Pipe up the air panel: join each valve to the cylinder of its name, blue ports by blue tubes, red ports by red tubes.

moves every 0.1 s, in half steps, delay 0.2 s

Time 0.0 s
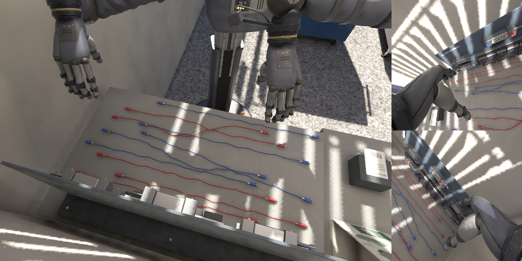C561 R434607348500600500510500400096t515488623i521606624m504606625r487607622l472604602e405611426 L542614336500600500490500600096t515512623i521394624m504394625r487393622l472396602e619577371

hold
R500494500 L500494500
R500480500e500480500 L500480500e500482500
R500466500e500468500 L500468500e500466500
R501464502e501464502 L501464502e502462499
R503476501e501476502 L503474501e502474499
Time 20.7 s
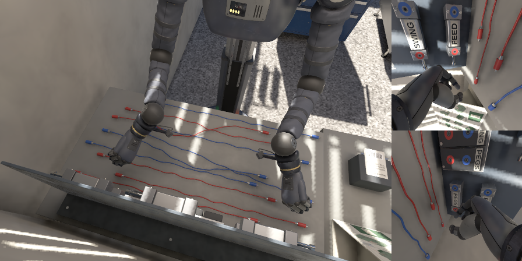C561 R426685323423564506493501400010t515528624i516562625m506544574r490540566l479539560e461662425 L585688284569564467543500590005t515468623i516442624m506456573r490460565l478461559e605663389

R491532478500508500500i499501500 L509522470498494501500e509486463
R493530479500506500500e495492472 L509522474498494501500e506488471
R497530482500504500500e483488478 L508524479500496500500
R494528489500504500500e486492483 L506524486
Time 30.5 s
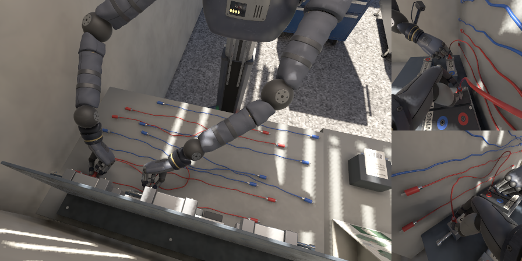C561 R406692311449558436582556486002t515536624i516559626m507545563r490543556l478542551e414622416 L456695299467561428594516470001t515464624i516441625m507455563r490457556l478458551e559635356

R499498490498500501500t501516494i503484494l500500499 L503498489
R499498490t501519493i503481492 L503500489t501485495i502516494
R498500488496502501500t501522491i504478490 L502502487500498500500t501482493i503519492
R498500486496502501500t502525490i505475489 L500502487500496500500t502479492i504522491
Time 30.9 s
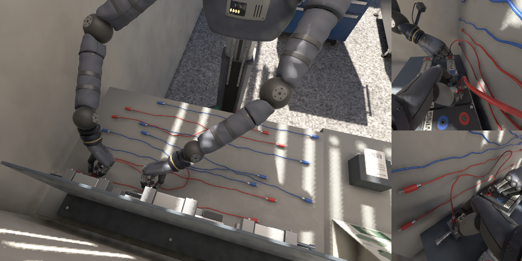C561 R406692310449558436582556486001t516536624i516559626m507545563r490543556l478542551e414622415 L456695298466561428594515469001t516464624i516441625m507455563r490457556l478458551e557633355

R498500486496502501500t502528488i505473487 L502504485t501477490i504524489
R497502482496502501500t502530486i504470485 L502504480502496499500t502474488i505526487
R496500480 L504504478t502473488i505527487m500500499
R495500478 L504504478499498498500
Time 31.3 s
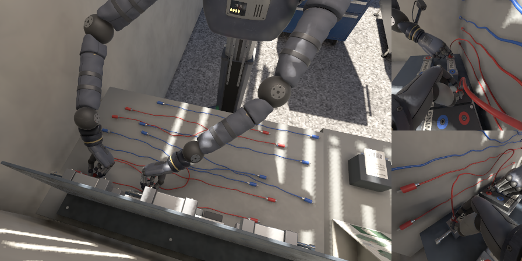C561 R406692309448556436581556483000t517537624i516559625m507545563r490543556l478542551e415623414 L455695297467562428594516471000t517463623i517441625m507455563r490457556l478458551e556632356

L504506478i504528486
hold
R494500481
hold
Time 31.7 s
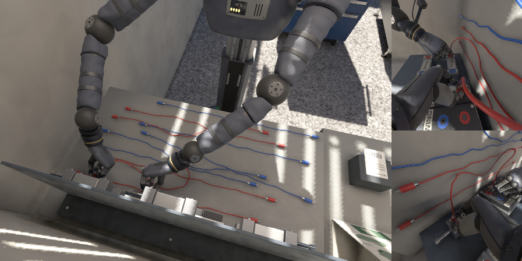C561 R406692309448556436581556483000t518537624i516559625m507545563r490543556l478542551e415623414 L455695296468562428594516471000t517463623i517441625m507455562r490457556l478458551e555631356

Rt499529486
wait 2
R493500479
R491500478
R490500476
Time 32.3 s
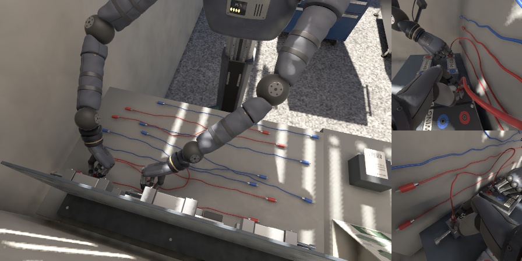C561 R406692309448556436581556483000t518537624i516559625m507545563r490543556l478542551e415623414 L455695296468562428594516471000t517463623i517441625m507455562r490457556l478458551e555631356

R490500474
Rt501529486
hold
hold
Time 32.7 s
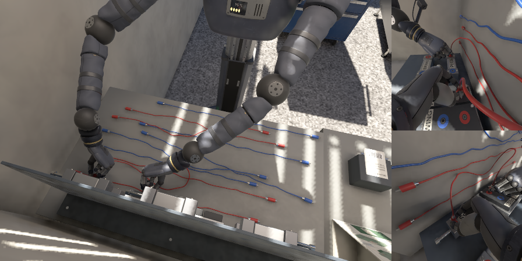C561 R406692308448556436581556483000t518537624i516559625m507545563r490543556l478542551e415623413 L455695296468561428594516471000t517463624i517441625m507455562r490457556l478458551e555631356

hold
hold
R495500491t500515494i502484494 L502504493500500500500t500486495i502515494
R501500502500500500500t499500500i500499500 L501502502t501500500i500501500
R501500504t500499500i500501500 L501500502t500501500i500499500
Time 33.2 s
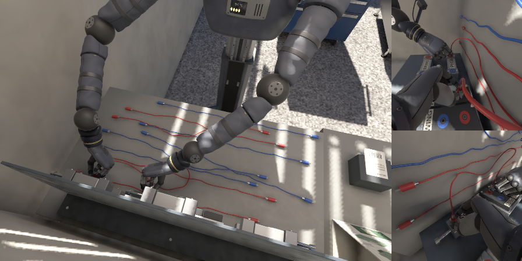C561 R406692308448556436581556483000t519537624i516559625m507545563r490543556l478542551e415623414 L455695296468561428594516471000t517463624i517441625m507455562r490457556l478458551e556632355

Rt501498500i500503500 Lt500502500i499497500
R501500502t500498500i500504500 L501498502t500503500i500497500
R499500503t499495500i500505500m500500502r500499502l500499501 L499500504
R500504508498502501500t497495500i499503500m500497504r500499504l501497503 L499504511502498499500t500503500i500499500m500501502r500501502l500501501
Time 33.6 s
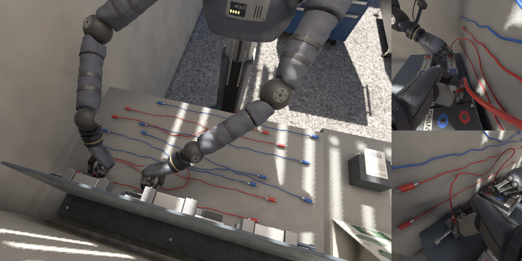C561 R406692309448556436581556484004t519534624i516561626m507545563r490543556l478542551e414622415 L456695296468562428594516471004t517465624i517439625m507455562r490457556l478458551e558634356

R503506516496504501500i499501500m500498507l500499504 L500508515504496499500t499503500i499499500m500501507r500503503
R505506522494502502500m500499507r500499506l501499503 L502510518502494499500t498503500m500502507r500503504l501502505
R505506522494502502500l501499505 L502508520501494497500i499499500m499500506r500501506
R506504513t499500500m500501504r500499505 L504504511m499500502
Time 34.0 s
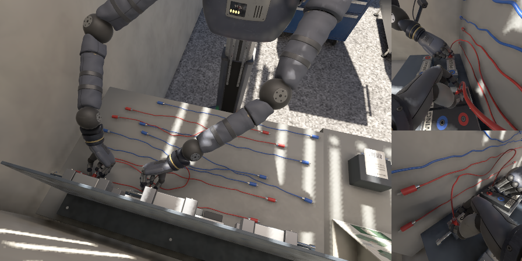C561 R406693311446555436580556481010t516529624i515565626m507543568r490541560l478540554e413622418 L456696299469563428595516473008t517470624i516436625m507456567r490459559l478459552e559637359

Rr500500502l500500504 Lm500500502r500499503l500500502
Rr500500502l500500502 Li499500500m500500502r500500502l500500502
Rm499500501 Lm500500502r500500502
Lm500500502l500500502
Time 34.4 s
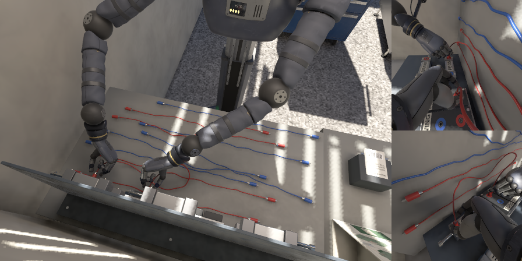C561 R407694314446553435580556479011t515529624i515565626m507543573r490540565l479539559e413622420 L456697301472563428596515475010t516471624i516435625m506457570r490460564l479461557e559639361

Lm500500502r500500501
Rm500500501
hold
Rt500504500i500495500 Lt499497500i500504500
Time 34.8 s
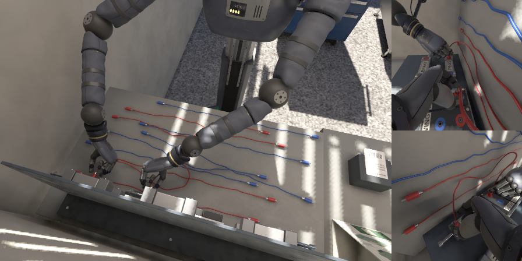C561 R407694314446553435580556480011t515529624i515565626m506543574r490540566l478539560e413622420 L456697301471563428596515475010t515471624i515435625m506457573r490460566l478461559e559639360

R502498499498500501500t500505500i500494500 L502496499t499496500
R504496499t500505500i501494500 L504492499i501505500
R502496499t500504500i501493500 Lt500497500i500505500
Rt500504500i501494500 Lt500497500i500505500
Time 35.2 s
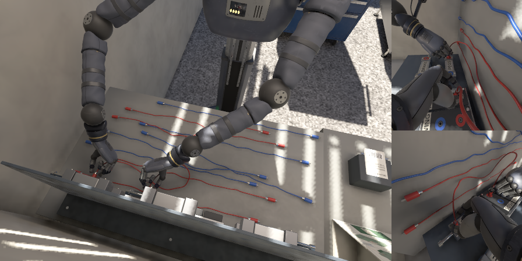C561 R407694313446553435580557479005t515532624i515560626m506543574r490540566l478539560e413622420 L456696301471563428596515475005t515468624i515439625m506457574r490460566l478461559e560640360

Rt500504500i501493499 Lt500497500i500505500
Ri500498499 Lt500497500i501505500
Rt500504498i501494498m500500499r500500499 Lt500497501i500500499
Rt500508497i501490497m500500497r500500497l501500498 Lt500499500i500503499
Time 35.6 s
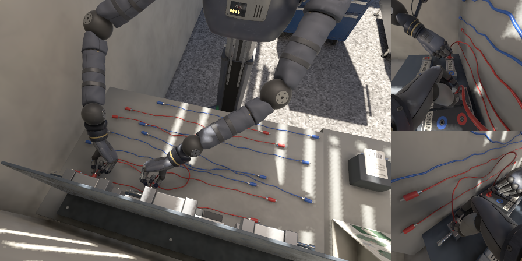C561 R407693313446553435580557479000t515535625i516555626m506543574r490540566l478539560e413622420 L456696301471563428596515475000t515465624i516443626m506457574r490460566l478461559e560640360

R500500492502496499500t501508497 L500500494500502500500t501495498i501507498m500500499r500500499l501500499
R500498485504494499500i502490496m500500497r500500497l501501497 L502500487500506500500t501492497i502510497m500500497r500500497l501500497
R497496484504494499500t501509497i502490496m500500497r500500497 L501502483500508500500
R497496482502494499500m500500497l501500497 L503504482500506500500i501509497m500500497r500500497l501500497
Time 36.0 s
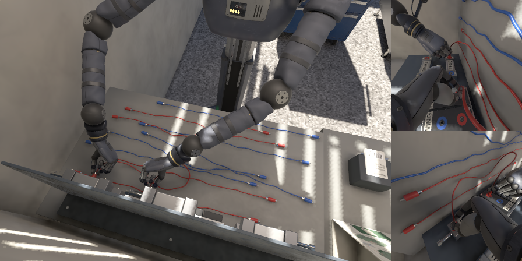C561 R407693313446553435580556480000t515536624i516554626m506543572r490540564l479539558e413622420 L456696301471563428596515475000t515464624i516445626m506457574r490460566l479461559e560639359

R496496480502496499500t499509498m500500497r500500497l500500498 L503504482498504501500m500500497r500500497
R496496480 L502504480m500500497l500500498
R496498480500498500500m500500497r500501497l500500498 L502504480m500500497r500500497l500500498
R496500480 L502504480500500500500
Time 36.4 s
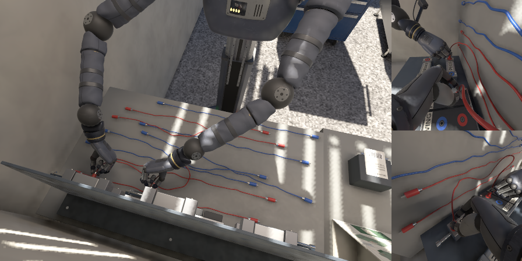C561 R407693312449556434581556485000t517536624i517554626m506544568r490540561l479539555e413622418 L456696300467563430594515470000t517464624i516446625m506457570r490460562l479461555e559634355

Rm500500497r500501497l500501498 Lm500500497r500499497l500499498
hold
hold
R493500479m500501498r500501499l500501499 L500508479500500500500m500499498r500499499l500499499
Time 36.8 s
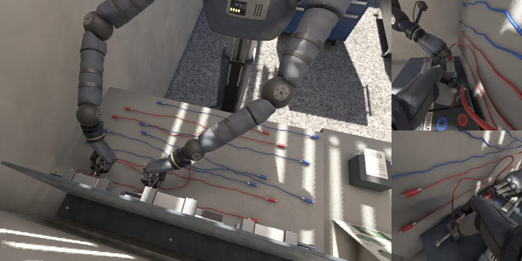C561 R407692312450556434581557486000t518536624i517554626m506544565r490541557l478540552e413622417 L456696300466563430594516469000t517465624i516446625m506457566r490459558l479460553e559633355

R493502477499498498500 L499508475500502500500
R490500469502494499500 L501510468499506498500
R489498459504490499500 L506508458497508499500m500499499r499499499l500499499
R491498459504490499500 L511506455497508499500
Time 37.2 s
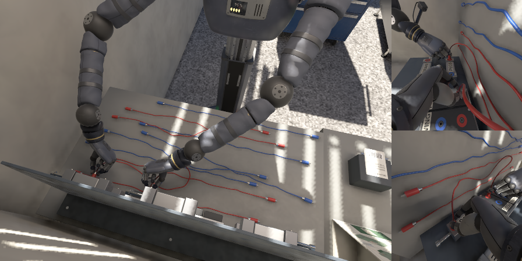C561 R407693312451557434582556487000t518536624i517554626m506545563r490542556l478541551e414622416 L456696300465563431593516468000t517465624i516446625m506456564r490458557l478459552e555630354

R491496457502492499500t496507498i501492498r500501500e510496465 L512504452497506499500
R491498457t496508498i501490497m500500501 L510504451
R493498456 L512504452
R494500456496498499500
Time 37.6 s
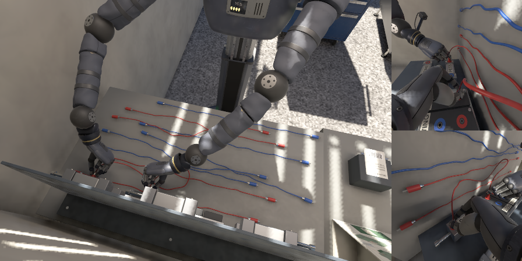C561 R407692311455560434583556494000t520537624i517555626m506545563r490542556l478541551e415622413 L455696299460562433591516461000t519464624i516446625m506455563r490458556l478458551e551627355

Rt495508497i501488496
Rt495507498i501490497
Ri501489496r499500501l501500501
hold
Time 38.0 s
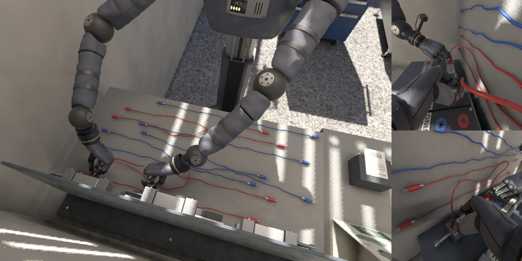C561 R407692311456561434583556495000t521537624i517555626m506545564r490543556l478541551e415621412 L455696299459562433590516460000t520463624i516445626m506455563r490458556l478458551e551626354

hold
R498500480498500501500i500491497 L509510482500496500500t498497499i501505498e535512485
R503500503t494501499i500498499m500499504r500500502l501499502 L506506506t500501500i500501500e562526478
R505500515500500500500t494494500i499506499m500500507r501497504l500499503 L502500518502500499500t501502500i500499500e551528488
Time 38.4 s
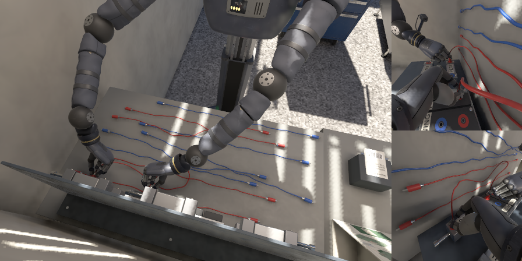C561 R407692311456561434583556495000t522537624i518555626m506545564r489543557l479541552e415621412 L456696299460562433590516460000t520463624i516445626m506455563r490458556l478458551e551626354

R507498515t495493500i498510500m500499510r501498507l501498506 L503496518t501503500i500499499e527516498
R507486523t495494500i497510500m500500506 L504486526t501504500i500497499e527514498
R507468542t496495500m500499503r500500504l500499504 L505472542t499507500i499492499m500500502r500501502l500501501e547526498
R507462556497506499500t499498500m500500501 L515464554500496500500t497505500m500502506r501503503l501503503e568548510
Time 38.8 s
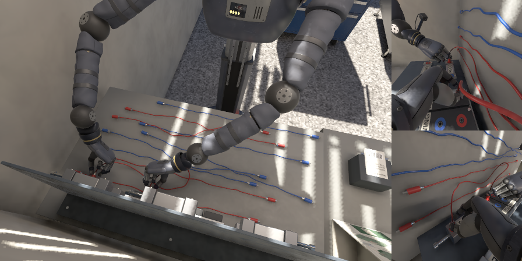C561 R408691313456561434583556496009t515530625i516563626m506544573r491541564l479539558e412619417 L457695302461563433591516461002t520466624i516442625m507455563r490458556l478458551e562631351

R507468561494516495500t501500500 L538464553500488500500i499495500m500501504r500501506l500501504e580572536
R505480555490526495500 L559470536500476500500t497501500m500501506r500501504l500501503e575580558
R502494541488530495500 L572486517501470497500t498501501m500500505r500500503l500499504e560576569
R499504532487532493500 L575500506501466496500m500500505r500500502l501501504e544564572
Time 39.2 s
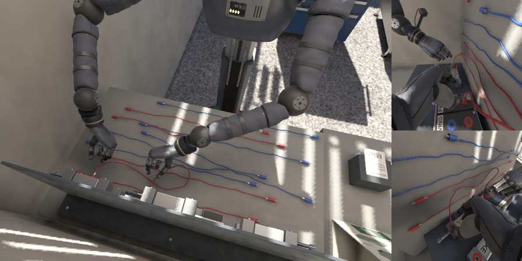C561 R408685325451560436583554487012t515528625i515565626m506544574r490541566l478539559e407613428 L462689312465563431593516467010t517470624i515435625m507456568r490460561l478460554e574640354

R498510526487534493500 L574506502501464496500i500501500r500500502l501501504
R495510525487534493500 L572506503501464497500m500500502r500500502
R494510527487534492500 L571506507501464497500r500500502
R494508529487534492500 L571506507501466497500r500500502
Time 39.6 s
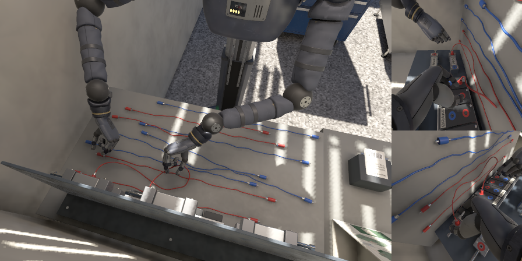C561 R408686333438556445578547459011t515528625i515565626m506544574r490541566l478539559e406612438 L481689313487565425599513495011t515471625i515435625m507456573r490460564l479461559e586657372

R494506529487534493500 L569506508501466496500
R494506527488534495500 L569506506501466496500
R494508527487534493500 L569506506501464497500
R494510527487536493500 L571506505503464497500
